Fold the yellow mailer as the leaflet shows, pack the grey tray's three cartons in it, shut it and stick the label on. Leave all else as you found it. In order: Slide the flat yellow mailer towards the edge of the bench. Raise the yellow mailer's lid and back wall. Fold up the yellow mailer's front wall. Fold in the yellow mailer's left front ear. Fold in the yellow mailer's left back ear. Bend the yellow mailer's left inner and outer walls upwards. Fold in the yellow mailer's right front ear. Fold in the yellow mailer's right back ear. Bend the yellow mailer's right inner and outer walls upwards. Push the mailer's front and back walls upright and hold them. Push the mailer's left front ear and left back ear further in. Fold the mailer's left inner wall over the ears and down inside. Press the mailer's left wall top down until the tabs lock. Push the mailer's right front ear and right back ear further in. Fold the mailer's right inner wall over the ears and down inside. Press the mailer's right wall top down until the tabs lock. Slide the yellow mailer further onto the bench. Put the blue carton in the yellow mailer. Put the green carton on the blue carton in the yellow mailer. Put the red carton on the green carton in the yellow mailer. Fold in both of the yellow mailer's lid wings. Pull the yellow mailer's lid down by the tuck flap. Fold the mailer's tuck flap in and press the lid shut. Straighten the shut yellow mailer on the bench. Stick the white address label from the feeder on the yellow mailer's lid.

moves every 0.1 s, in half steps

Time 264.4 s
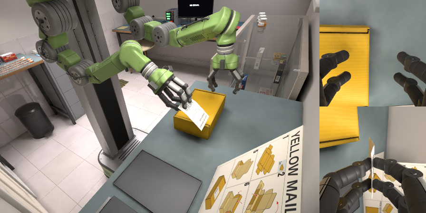C537 R515591373570559459551419471000t518495646i518506646m482505645r482494647e405581430 L559600406510599494586488450070t518543646i518457646m482457646r482542646e501557465

R534526580487500473500 L504498479
R534526580485498474500 L503496485
R535526579486498475500
R535528579486500475500
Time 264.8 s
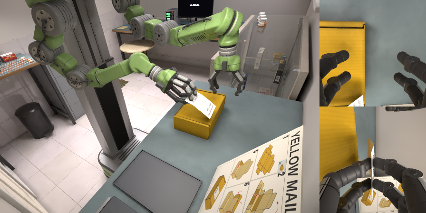C537 R522596390579540454535408479000t518495646i518506646m482505645r482494647e399587433 L559600403510599494586488450070t518543646i518457646m482457646r482542646e502555462

R533524576485500477500
R520514550489498483500m500489495r500523486
R506504518
hold
